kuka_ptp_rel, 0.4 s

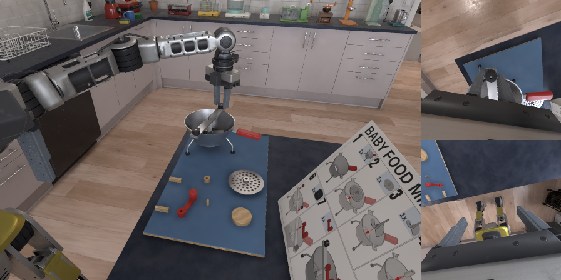R joints 140 28 -99 99 -44 98 -109, 331 -80 1222, 0 0 -100, 0 -100 0, 110. L joints 110 61 -109 44 98 -96 -141, 470 580 1043, 0 0 -100, 84 -55 0, 29. Torso joints 414. Base. Camera 574 -219 1438, -14 81 -57, 98 18 2

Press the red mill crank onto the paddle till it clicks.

R: PTP_REL {A1 0.09, A2 -0.13, A3 0.07, A4 -0.35, A5 0.11, A6 0.25, A7 -0.10}
L: PTP_REL {A1 8.22, A2 1.97, A3 -3.28, A4 12.46, A5 1.24, A6 -3.55, A7 11.29}
SET_torso({t1 -1.7})
